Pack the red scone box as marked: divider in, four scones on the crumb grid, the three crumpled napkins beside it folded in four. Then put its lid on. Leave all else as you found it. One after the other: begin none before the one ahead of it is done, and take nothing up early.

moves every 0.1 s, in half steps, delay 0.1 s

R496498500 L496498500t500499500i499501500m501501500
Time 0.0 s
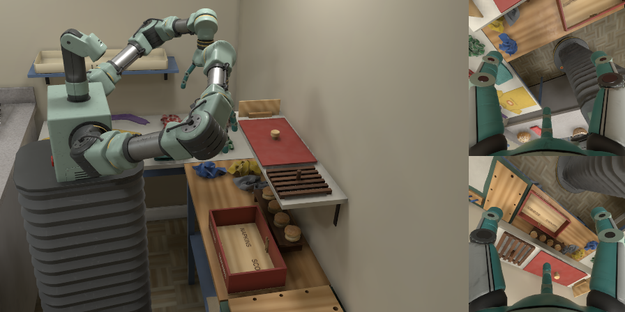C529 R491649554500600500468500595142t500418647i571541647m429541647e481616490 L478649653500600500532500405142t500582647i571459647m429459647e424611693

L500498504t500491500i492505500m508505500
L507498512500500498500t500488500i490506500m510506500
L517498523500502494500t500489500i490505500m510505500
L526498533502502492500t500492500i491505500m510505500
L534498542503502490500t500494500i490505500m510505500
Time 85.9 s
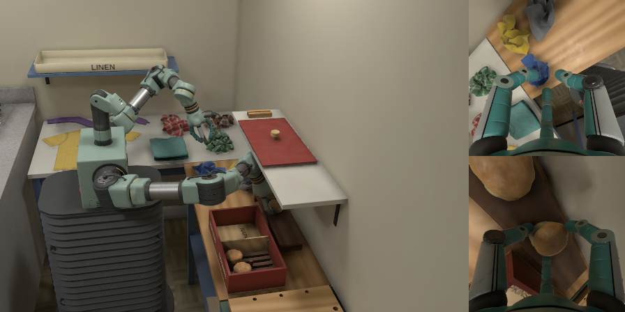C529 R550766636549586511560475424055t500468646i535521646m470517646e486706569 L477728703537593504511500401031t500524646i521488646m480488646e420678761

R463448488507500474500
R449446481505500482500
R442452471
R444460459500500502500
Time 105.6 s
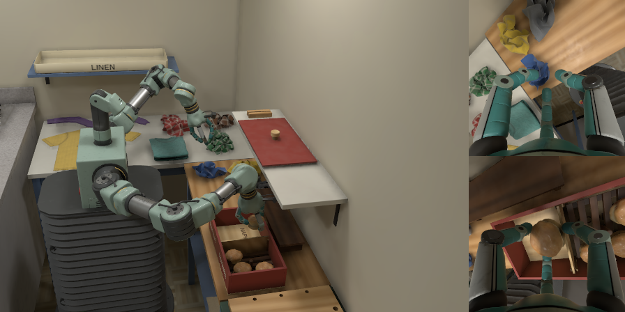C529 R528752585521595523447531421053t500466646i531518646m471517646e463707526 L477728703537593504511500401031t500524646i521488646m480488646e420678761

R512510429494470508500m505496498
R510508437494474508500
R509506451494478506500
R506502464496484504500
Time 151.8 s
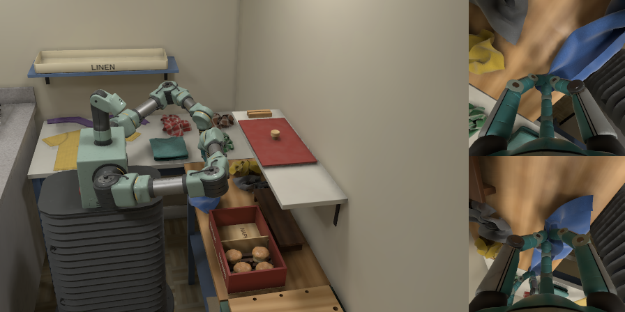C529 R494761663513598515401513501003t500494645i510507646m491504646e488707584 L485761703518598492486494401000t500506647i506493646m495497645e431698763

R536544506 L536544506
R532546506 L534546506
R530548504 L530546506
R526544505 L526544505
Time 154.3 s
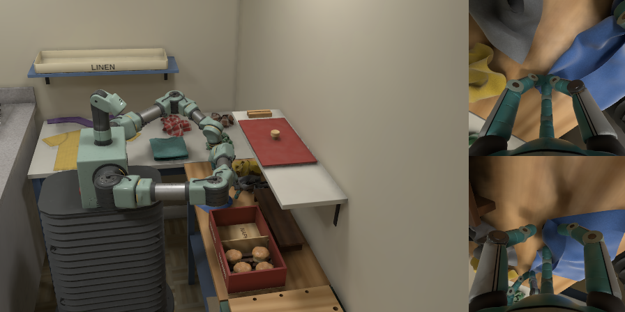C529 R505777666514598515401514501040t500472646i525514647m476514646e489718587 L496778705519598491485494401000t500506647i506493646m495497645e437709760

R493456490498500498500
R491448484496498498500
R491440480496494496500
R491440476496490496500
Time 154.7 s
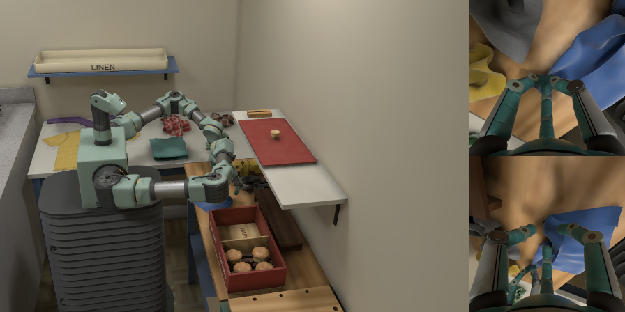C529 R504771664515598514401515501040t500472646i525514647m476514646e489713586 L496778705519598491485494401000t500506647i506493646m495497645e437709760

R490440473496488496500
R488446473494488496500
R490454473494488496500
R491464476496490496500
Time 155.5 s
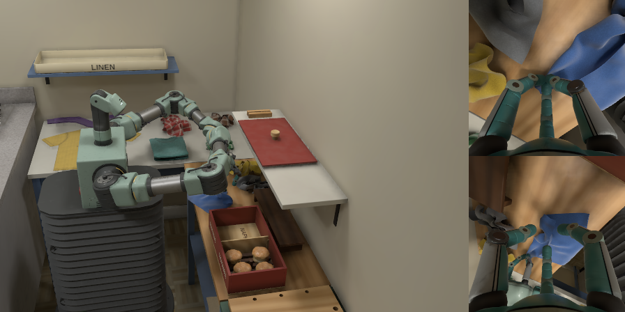C529 R502756657517598511402519488040t500472646i525514647m476514646e486701580 L496778705519598491485494401000t500506647i506493646m495497645e437709760

hold
R498496496502500500500 L494488496
R498494492504500500500 L490480497
R499494484506500502500 L486466495
R499492480506500502500 L482458493
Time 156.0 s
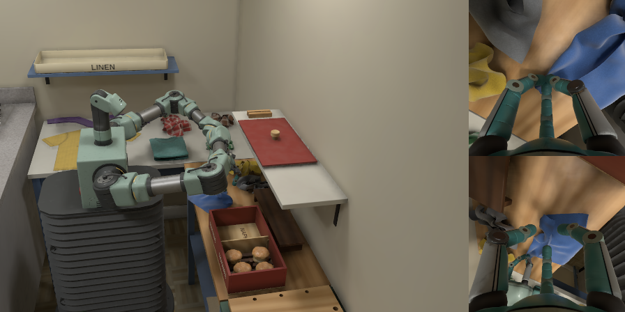C529 R502756656517598512402519488040t500472646i525514647m476514646e486701580 L496777705519598491485494401000t500506647i506493646m495497645e437708760

R499492476508500504500 L477448491
R499490474510498503500 L473442491
R498490472510498503500 L471438490
R498490472510498503500 L471438490
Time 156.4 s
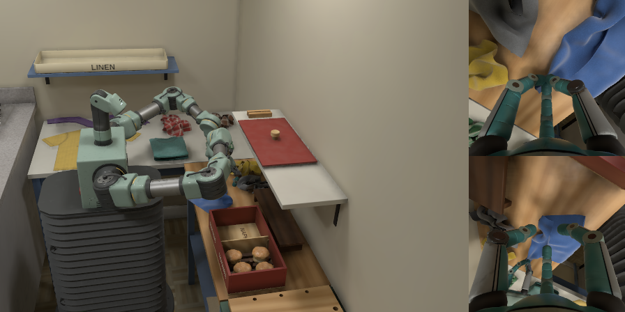C529 R502755652515597517402517489040t500472646i525514647m476514646e486703572 L492768704519598491485494401000t500506647i506493646m495497645e434702761

R498490472510498503500 L473438488502500500500
R498490472512500505500 L471440490
R498488472512500505500 L471438488
R498488472512500505500 L469440488
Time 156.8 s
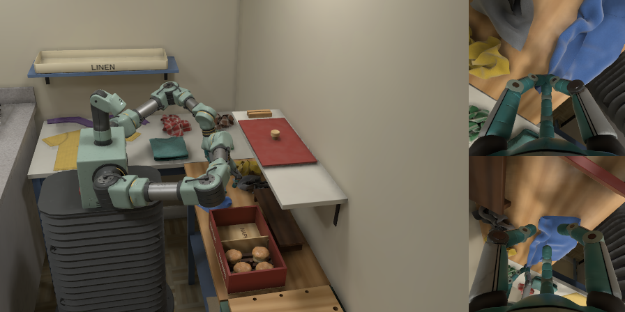C529 R502754649513597522402516489040t500472646i525514647m476514646e485705566 L488759702520598492486495401000t500506647i506493646m495497645e432697761

R497486474512498503500 L469440486
R497488474512498503500 L469442486502500500500e488460493
R497488474512498505500 L469440486
R497488474512498505500 L471440486
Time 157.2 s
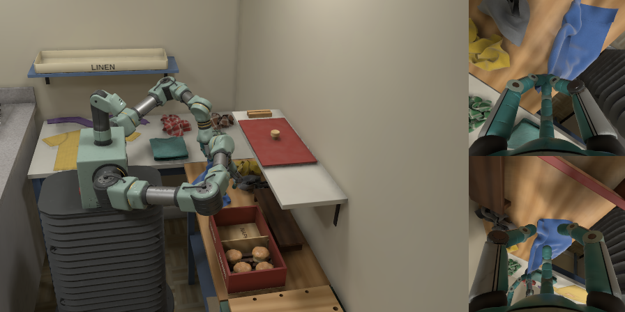C529 R502751644511595530402514490040t500472646i525514647m476514646e482708557 L482748700520598492486495401000t500505647i506493646m495497645e428689761

R497486474514498505500 L475438487
R495486476514498505500 L479438489
R495486478514498505500 L484436493
R493486482514498505500 L488434495502500500500
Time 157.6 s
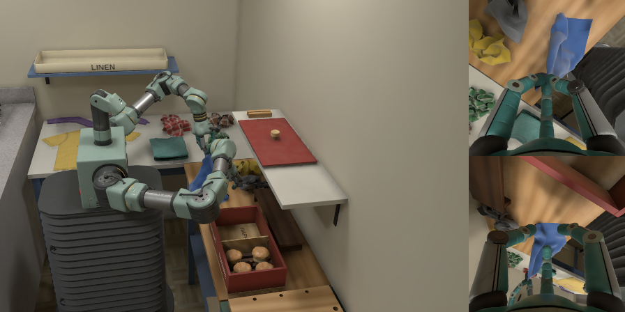C529 R501749640507592538401512490040t500472646i525514647m476514646e480711550 L479737698520598493486496401000t500505647i506493646m495497645e426683759

R493486484514498507500 L492432496
R493484484514498507500 L496432498502500498500
R493484484512498507500 L498432500
R493484484512498507500 L498434500502500498500
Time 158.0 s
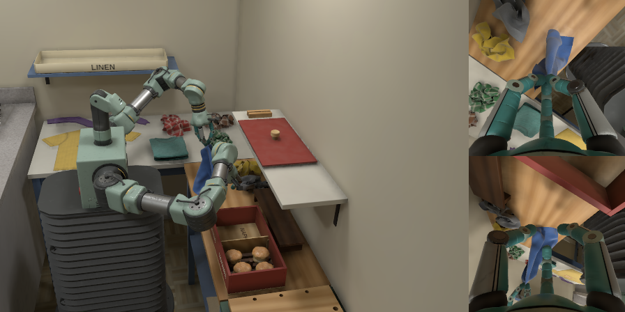C529 R500748637504589545401509490040t500472646i525514647m476514646e478714546 L478727697520598494486496401000t500505647i506493646m495497645e424678757

R491486486512498507500 L498434500502500498500
R493486486514498507500 L498434498504500498500
R493486486514498507500 L496432498502498498500
R491486486514498507500 L496432498502500498500
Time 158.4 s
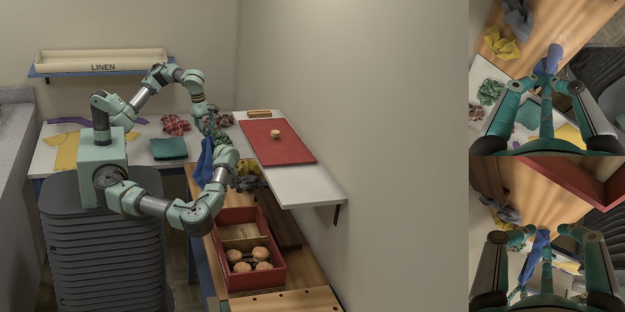C529 R499745635500585552401506489040t500472646i525514647m476514646e476716542 L478716698521598495486498401000t500505647i506493646m495497645e422672755

R491484488512498507500 L498434500502500496500
R491484490512498507500 L498434502
R492486492512498507500 L498438502
R492488494512498505500 L498446500502500498500
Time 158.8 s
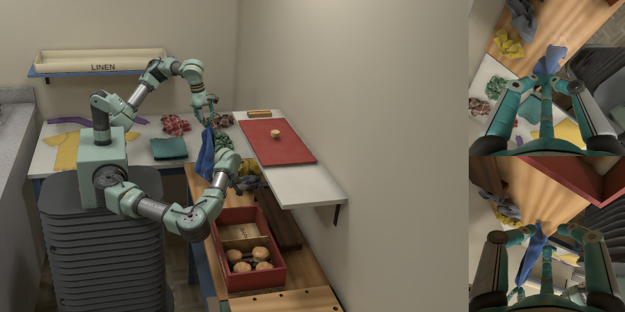C529 R498743633495580559401502488040t500472646i525514647m476514646e473719537 L478704697523597496486499401000t500505647i506493646m496497645e419665750

R494488496508500504500 L498456500
R494490498506500504500 L496468500
L496480500
hold
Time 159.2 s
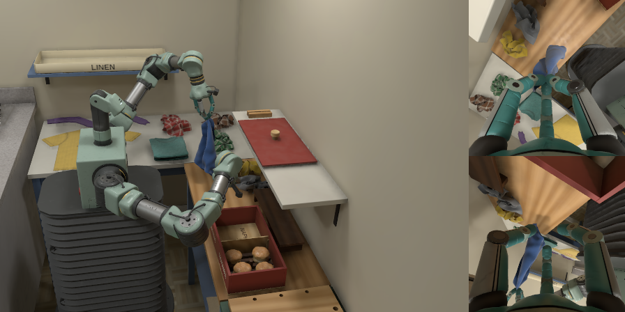C529 R497741632493577563401501488040t500472646i525514647m476514646e473720536 L478697697524597497486500401000t500505647i506493646m496497645e418662748

hold
hold
hold
hold
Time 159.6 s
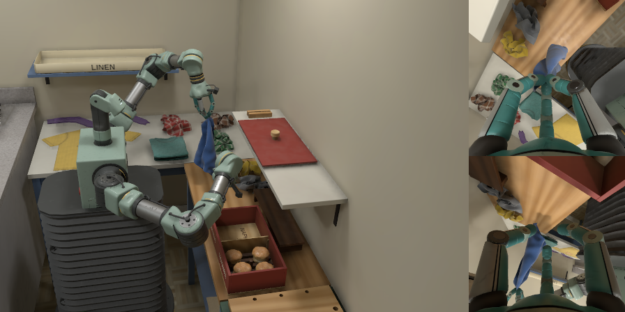C529 R497741632492577564401500488040t500472646i525514647m476514646e472720536 L478696697524597497486500401000t500505647i506493646m496497645e418661748

R496498502
hold
hold
hold
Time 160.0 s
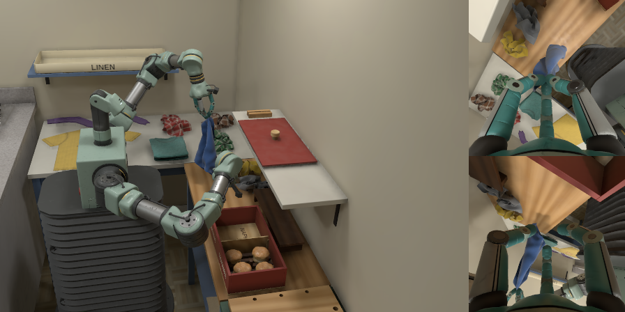C529 R497741633492577564401500488040t500472646i525514647m476514646e473720536 L478696697524597497486500401000t500505647i506493646m496497645e418661748

hold
hold
hold
hold
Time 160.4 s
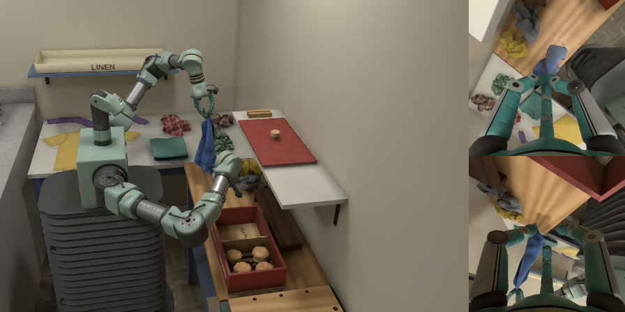C529 R497741633492577564401500488040t500472646i525514647m476514646e473720536 L478696697524597497486500401000t500505647i506493646m496497645e418661748

hold
hold
hold
hold
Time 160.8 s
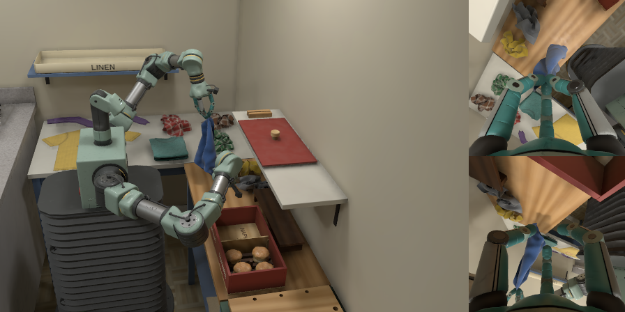C529 R497741633492577564401500488040t500472646i525514647m476514646e473720536 L478696697524597497486500401000t500505647i506493646m496497645e418661748

hold
hold
R496496502502498498500t500501500i498499500m501499500 L498498500500494500500
R496496502504496496500t500505500i495498500m504497500 L496496500500488500500
R496498504506492494500 L496496498500480500500
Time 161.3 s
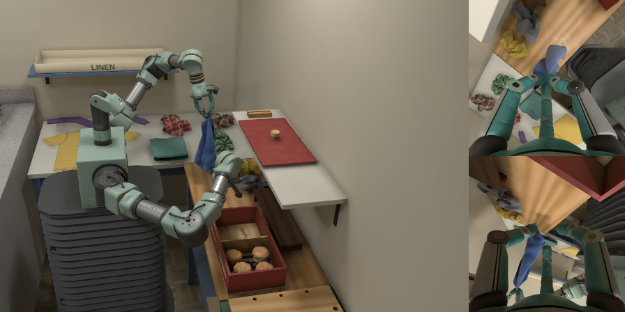C529 R497741633492576564401501487039t500473646i524513647m476514646e472721536 L478696697524597497487500401000t500505647i506493646m496497645e418661747

R498498504507490490500t500501500i497498499m502499500 L496496496500474498500
R496498506509488487500t500506498i491494496m509495497 L496498496500468498500
R496498506509488487500t500502499i497498499m503499499 L496496496500464500500
R496498508511488487500t500506498i493496497m507496497 L496496496500462500500
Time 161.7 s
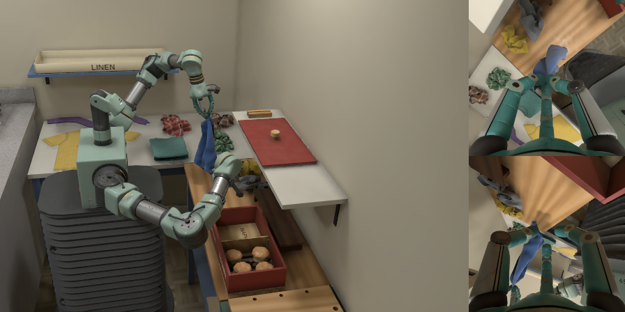C529 R496741634493574567402507481025t500478646i517509645m482510645e472722535 L477696697524597501503500400000t500505647i506494646m496496645e418660746

R497498510511488485500t500498502i504503502m497502502 L496496496500460500500
R497498510511486485500 L496498496500460500500
R495498510511486485500t500497501 L496498496500460500500
R495498510511486487500t500499500 L496496496500462500500
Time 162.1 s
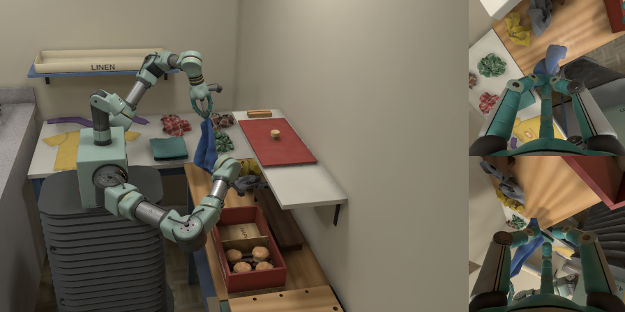C529 R496741635493571571404515476026t500478647i518510646m482510646e472724535 L477696696523597506524500403000t500505647i507494646m495497645e418658743

R495498510511486487500 L496496494500462500500
R495498510511486485500 L494496496500460500500
R497498512511486485500 L496496496500460500500
R495500512511488485500 L496498496500460500500
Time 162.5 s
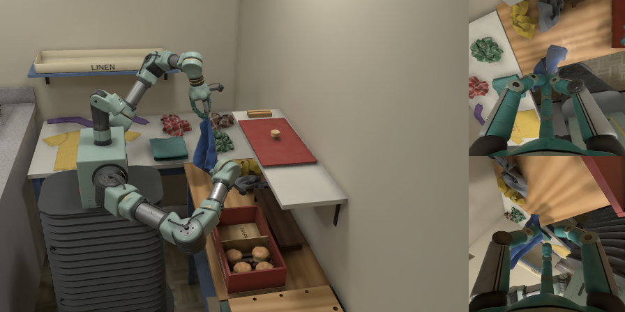C529 R496741637493566574408525469029t500477647i520512647m481511647e471726534 L477696696521597511545500411000t500505647i507494646m496496645e419657740

R495498514511488485500 L496498496500462500500
R495498514511486485500 L496498496500462500500
R495498514511486487500 L494496498500462500500
R495498514509486487500 L496496498500460498500
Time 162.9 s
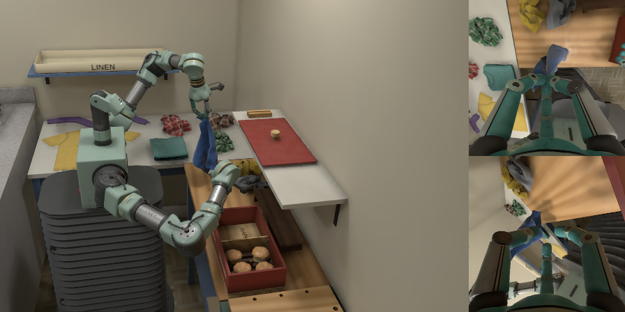C529 R495741639492562578413535464029t500477647i520512647m480511647e471729534 L476696695518597516565500424000t500505647i507494646m496496645e420655737

R495498514511488487500 L494498498500460500500
R493498514511488485500 L496498496500460500500
R493498514511488485500 L496498498500462500500
R493498514511488483500 L496498498500462500500
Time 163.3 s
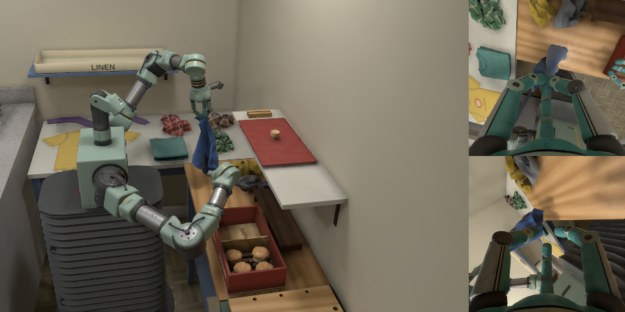C529 R495741642491557582420545459029t500477647i520512647m480511647e471732535 L476695694513597520583500444000t500505647i507494646m496496645e421653733

R493498516511490483500 L496498498502462500500
R493498518511492483500 L494498498502460500500
R491500519511494483500 L496496498500460498500
R491500519511494481500 L496498498500460498500
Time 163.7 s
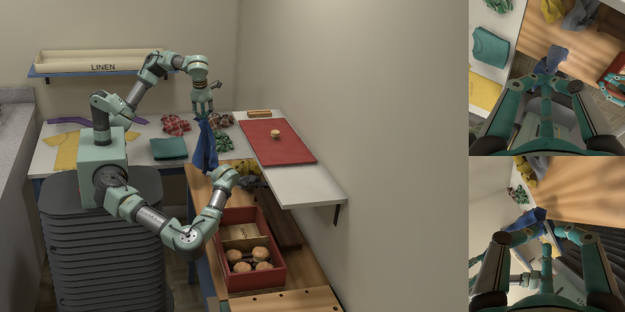C529 R494741644491553585428555458029t500477647i520512647m480511647e471735535 L475695694508597523594500465000t500505647i507495646m496496645e422653730

R491500519513492481500 L496498498500462500500
R491502521513492481500 L496498498500462500500
R491502521513492483500 L496498500500462500500
R491502521511494483500 L494498500500460500500
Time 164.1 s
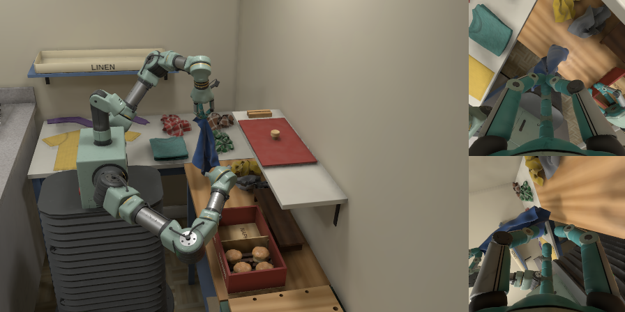C529 R493741647492548587435564459029t500477647i520512647m480511647e471737536 L475695694504597524599500484000t500505647i508495646m496496645e423652728

R491500521511494483500 L494498500500460500500
R491502523511494481500 L494498498500460500500
R491502523511492481500 L496498498500462500500
R491502525511492481500 L496498498500462500500i482510487
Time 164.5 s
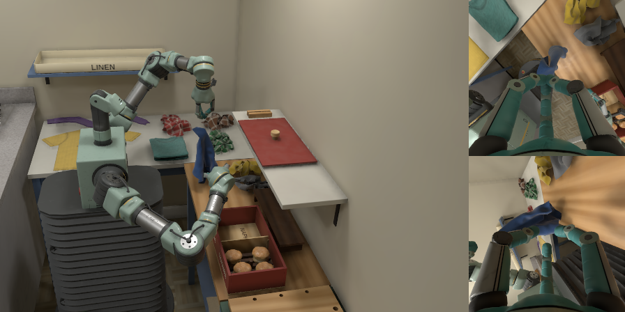C529 R492742651494542591445574462029t500477647i520512647m480511647e471742537 L474695693497597524599500511000t500505647i506497645m496495645e425652725

R491502525511492483500 L496498500500462500500
R489504525513494483500 L496498500500462500500
R489504525513494483500 L496498500500462500500
R489502523511494483500 L494498500500464500500
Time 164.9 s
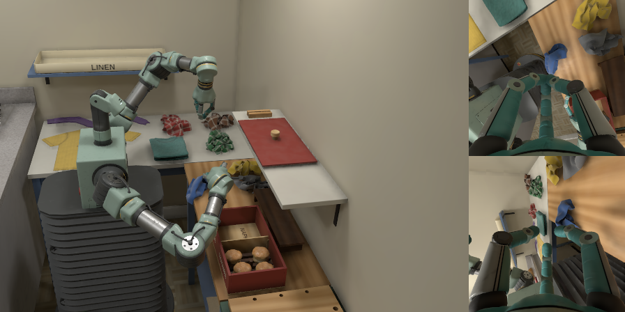C529 R491743655494536593455582465029t500477647i520512647m480511647e471746539 L474695693492597523594500533000t500505647i506497645m495496645e426652723

R491500521509494485500 L494498500500468500500t500488494i488507493m511508493
R493500516507494488500 L496500502500474500500t500496498i497501499m502503499
R495500514506496492500 L496500502500482500500t500496498i498501499m501502499
Lt500496497i497501498
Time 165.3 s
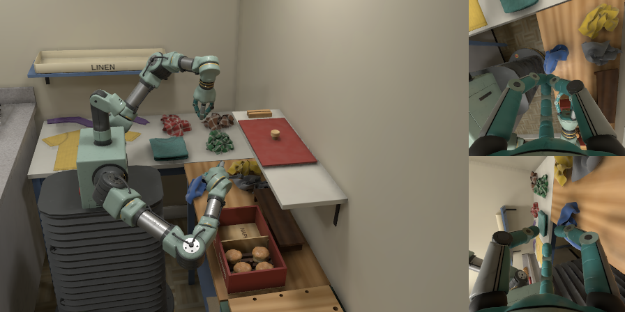C529 R490743659493532595463587468029t500477647i520512647m480511647e472748541 L474695693487597521586500550000t500506648i507496646m494495646e426653723

L496498500500496500500i497501498
R496498502 Lm503502498
hold
hold
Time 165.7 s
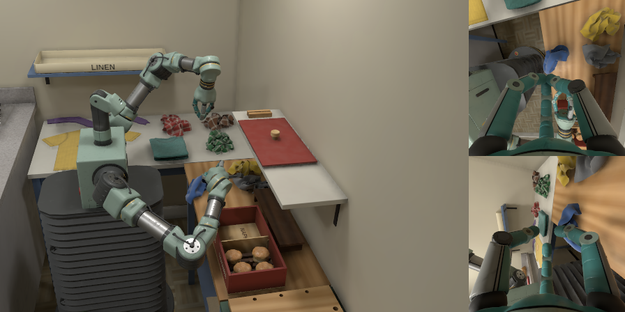C529 R490743659493531595465588469029t500477647i520512647m480511647e472749541 L474695693487597521585500553000t500506647i507496646m494495646e427653723

hold
hold
L496498502
hold
L496498504
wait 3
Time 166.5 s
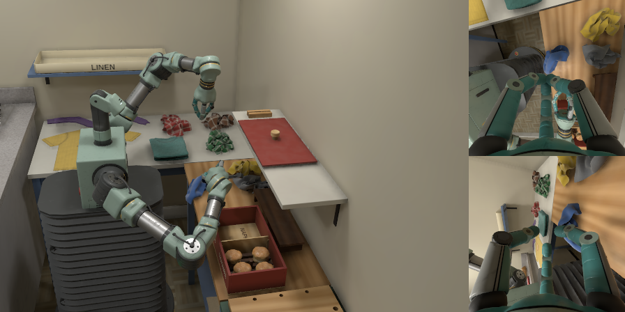C529 R490743659493531595464588469029t500477647i520512647m480511647e472749541 L473695693487597521585500553000t500506647i507496646m494495646e426653723

R498498498 L496510498498502498500t500496498m502502499
R498498496 L496524496496504498500t500503499i502498500m497499500
R500498492 L496544494494508498500t500515500i512493501m487494501
R499496490 L496558492494510498500t500522500i517489501m482490501
R501496486 L495572490494514496500t500519500i516491501m483491501
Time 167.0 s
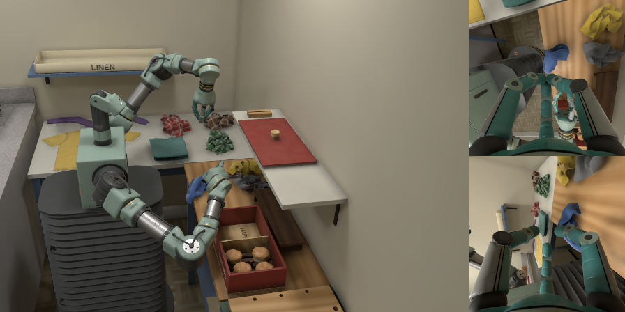C529 R490743658493531595465588469029t500477647i520512647m480511647e471749540 L473700692488597519586501550013t500515647i513492646m488492646e429657728

R501496484 L493580488492516496500m490494500
R501496484 L493584488492516496500
R501496484 L493586488492516496500i501500500m499500500
R501496484 L495586488492516496500
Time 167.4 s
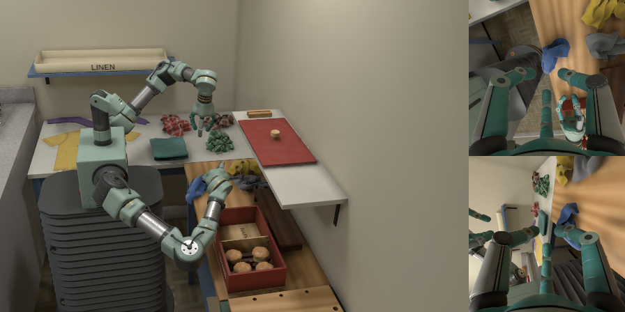C529 R490743656493531595464588469029t500477647i520512647m480511647e470748538 L473714690491598516591501542043t500529646i525485647m475485646e435667735

R501496484 L495586486490516497500
R501496484 L495586486490516497500
R501496484 L495586486490516497500
R501496484 L493586486492516496500
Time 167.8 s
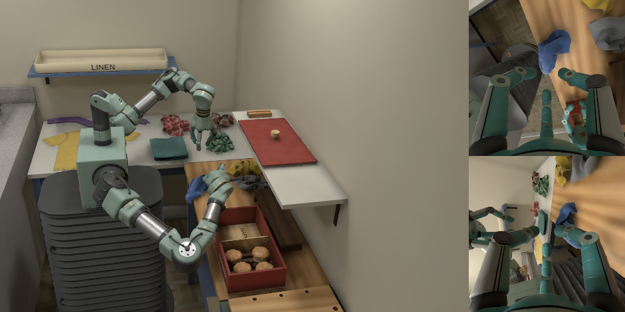C529 R491743653493531595464588469029t500477647i520512647m480511647e468748536 L473730687495599512594501533042t500529646i525485647m475485647e440678741

R501496484 L495586486492514496500
R501496484 L495586486492514496500
R503496484 L497586484492514496500
R503496484 L495586484492514498500
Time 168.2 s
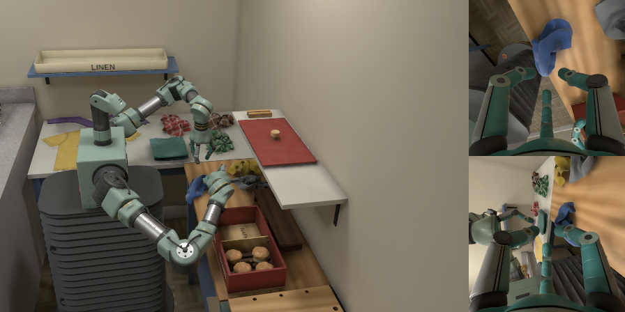C529 R492743650493531595465588469029t500477647i520512647m480511647e467748535 L472743685497600508597501526042t500529646i525485647m475485647e443686743

R503496484 L495586484492514498500
R501496484 L495586488492514498500
R501496484 L498586492492512496500
R501496484 L498586496492510496500
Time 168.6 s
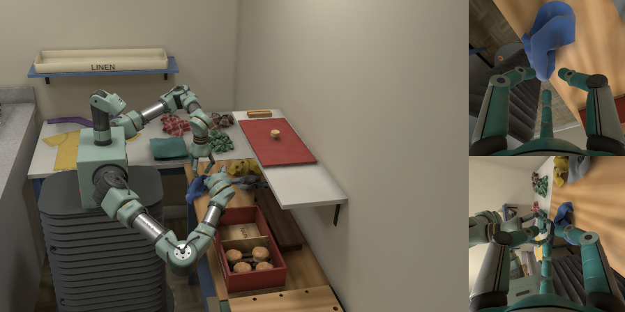C529 R493742647493531595464588469029t500477647i520512647m480511647e465748532 L472760682499600503599501516042t500529646i525485647m475485647e447700746

R501496484 L496586498
R501496484 L496580500498504498500
R499496486 L496570500
R499498490 L498554500
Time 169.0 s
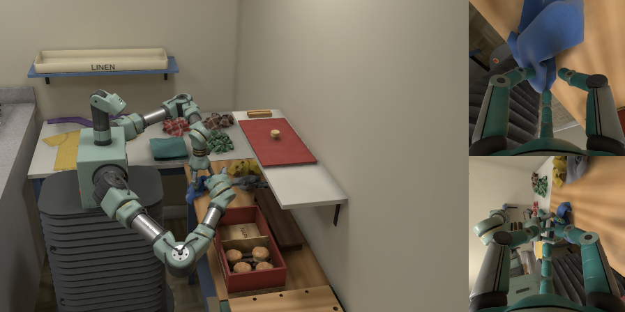C529 R493742644493531595465588469029t500477647i520512647m480511647e464747531 L472774681500600500599500513042t500529646i525485647m475485647e448708747

R500498494 L498540500
L498522500
R498496498
hold
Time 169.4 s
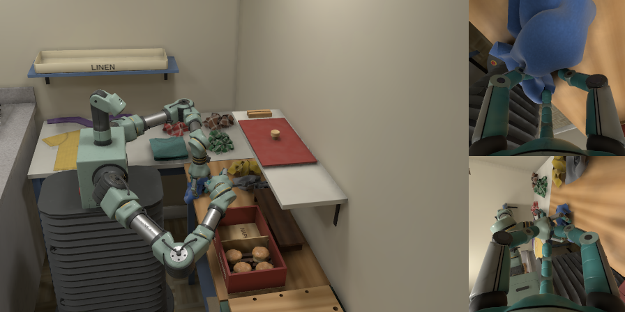C529 R493742642493531595465588469029t500477647i520512647m480511647e463747530 L472782681500600501599500512042t500529646i525486646m475485647e449713747

hold
R498498502
hold
L500502502498500500500
R498498502 Li500499501
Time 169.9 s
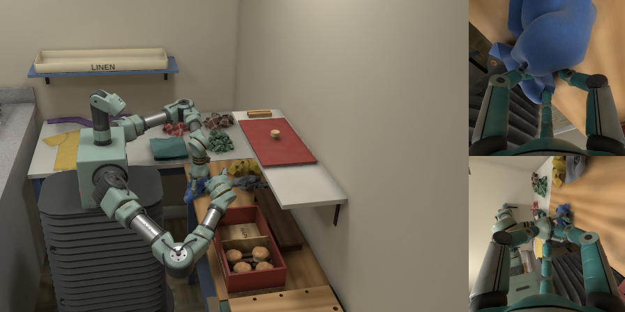C529 R493742642493531595465588469029t500477647i520512647m480511647e463747530 L472782681500600501599500512042t500529646i525486646m475485647e449713747

hold
L498502500
R498498502
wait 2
L502502504
L506502508i501499501
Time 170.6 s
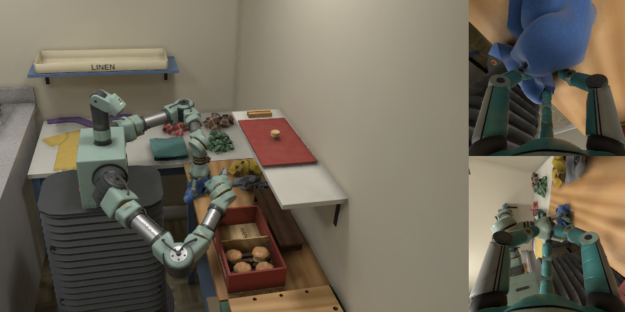C529 R493742642493531595465588469029t500477647i520512647m480511647e463747530 L472782681500600500599500512042t500529646i525485646m475485647e449713747

L515502511
L519502517
L525502521i502502501
L527502522
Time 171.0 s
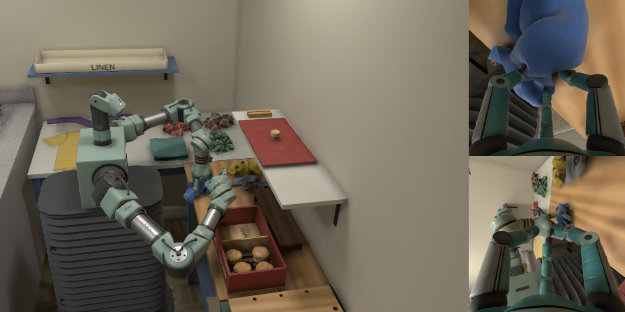C529 R493742642493531595465588469029t500477647i520512647m480511647e463747530 L474782683500600500599500512042t500529646i524484646m475485647e449713747

L527502524i503502501
L527502524i504502501
L529502524
L529502524i505502502
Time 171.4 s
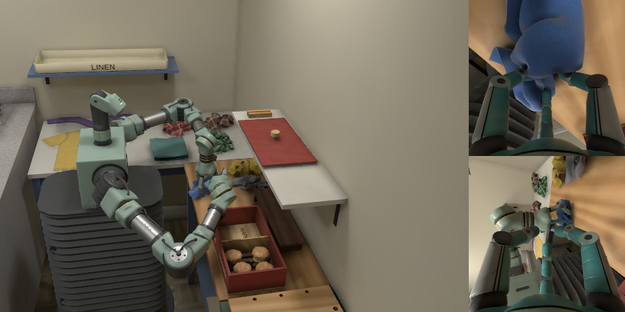C529 R493742642493531595465588469029t500477647i520512647m480511647e463747530 L479782686500600500599500512041t500529646i523485646m475485647e448713748

L527502522
L523502521i505502502
L519502517
L513502513i505501501
